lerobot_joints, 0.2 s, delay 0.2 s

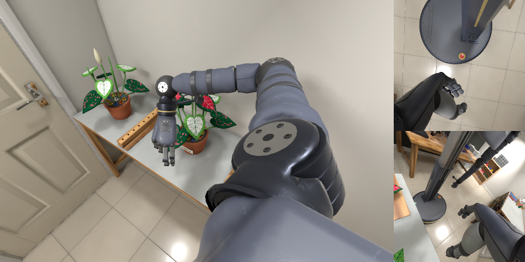R joints 51 73 -68 99 113 -81 -101, 383 -339 1088, 2 -1 -100, -49 87 -2, 82, tips 15 -1 125, 24 96 125, 6 96 125, -10 40 66, -21 39 59. L joints -6 9 -97 12 38 -13 16, -96 308 594, -61 52 -59, -40 44 80, 21, tips 15 -29 124, 21 -64 125, 4 -65 125, -12 -65 122, -28 -67 109. Torso joints 927. Base. Head -56 49. Camera 94 -65 1636, 37 -55 -75, -83 -56 0
{"right_j1.pos": 51.5, "right_j2.pos": 72.7, "right_j3.pos": -68.2, "right_j4.pos": 99.4, "right_j5.pos": 112.9, "right_j6.pos": -80.9, "right_j7.pos": -101.0, "right_grip.pos": 86, "right_thumb_x.pos": 15.1, "right_thumb_y.pos": -1.2, "right_thumb_z.pos": 124.7, "right_index_x.pos": 23.7, "right_index_y.pos": 96.0, "right_index_z.pos": 125.4, "right_middle_x.pos": 6.2, "right_middle_y.pos": 96.4, "right_middle_z.pos": 125.5, "right_ring_x.pos": -9.7, "right_ring_y.pos": 40.3, "right_ring_z.pos": 65.6, "right_little_x.pos": -21.5, "right_little_y.pos": 39.2, "right_little_z.pos": 59.0, "left_j1.pos": -6.4, "left_j2.pos": 9.0, "left_j3.pos": -97.0, "left_j4.pos": 11.6, "left_j5.pos": 37.8, "left_j6.pos": -13.0, "left_j7.pos": 16.4, "left_grip.pos": 22, "left_thumb_x.pos": 14.9, "left_thumb_y.pos": -28.6, "left_thumb_z.pos": 124.4, "left_index_x.pos": 20.9, "left_index_y.pos": -64.4, "left_index_z.pos": 125.4, "left_middle_x.pos": 4.1, "left_middle_y.pos": -64.5, "left_middle_z.pos": 125.0, "left_ring_x.pos": -12.4, "left_ring_y.pos": -65.1, "left_ring_z.pos": 121.7, "left_little_x.pos": -27.7, "left_little_y.pos": -67.3, "left_little_z.pos": 109.3, "t1.pos": 926.8, "forward.pos": 0.0, "left.pos": 0.0, "turn_left.pos": 0.0, "pan.pos": -56.0, "tilt.pos": 48.6}

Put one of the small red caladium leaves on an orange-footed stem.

{"right_j1.pos": 45.2, "right_j2.pos": 72.5, "right_j3.pos": -75.0, "right_j4.pos": 107.6, "right_j5.pos": 102.5, "right_j6.pos": -82.7, "right_j7.pos": -109.7, "right_grip.pos": 89, "right_thumb_x.pos": 15.3, "right_thumb_y.pos": -3.4, "right_thumb_z.pos": 124.0, "right_index_x.pos": 24.0, "right_index_y.pos": 97.3, "right_index_z.pos": 125.0, "right_middle_x.pos": 6.1, "right_middle_y.pos": 97.5, "right_middle_z.pos": 125.4, "right_ring_x.pos": -9.6, "right_ring_y.pos": 40.4, "right_ring_z.pos": 65.7, "right_little_x.pos": -21.4, "right_little_y.pos": 39.3, "right_little_z.pos": 59.2, "left_j1.pos": -6.4, "left_j2.pos": 9.1, "left_j3.pos": -97.0, "left_j4.pos": 11.6, "left_j5.pos": 37.6, "left_j6.pos": -13.1, "left_j7.pos": 16.6, "left_grip.pos": 22, "left_thumb_x.pos": 14.8, "left_thumb_y.pos": -28.7, "left_thumb_z.pos": 124.9, "left_index_x.pos": 20.9, "left_index_y.pos": -64.5, "left_index_z.pos": 125.4, "left_middle_x.pos": 4.1, "left_middle_y.pos": -64.8, "left_middle_z.pos": 125.7, "left_ring_x.pos": -12.4, "left_ring_y.pos": -65.1, "left_ring_z.pos": 121.7, "left_little_x.pos": -27.6, "left_little_y.pos": -67.4, "left_little_z.pos": 109.2, "t1.pos": 926.8, "forward.pos": -0.1, "left.pos": 0.0, "turn_left.pos": 0.0, "pan.pos": -56.0, "tilt.pos": 48.6}
